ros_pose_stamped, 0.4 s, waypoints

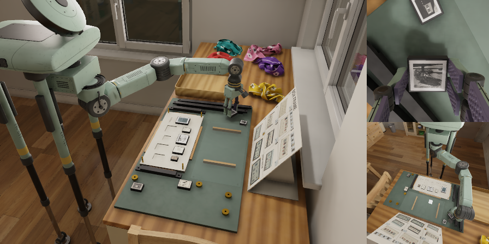R 809 314 58, 0 0 -100, -56 -83 0, 49. Base. Camera 909 -988 922, -22 78 -59, 97 26 -2
pose: {position: {x: 0.8090, y: 0.3139, z: 0.0576}, orientation: {x: 0.957, y: -0.292, z: -0.001, w: 0.000}}
gripper: {position: 0.0486}
base: {forward: 0.0000, left: 0.0000, turn_left: 0.000}

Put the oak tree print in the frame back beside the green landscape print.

pose: {position: {x: 0.7716, y: 0.2890, z: 0.1007}, orientation: {x: 0.892, y: -0.453, z: 0.000, w: -0.001}}
gripper: {position: 0.0389}
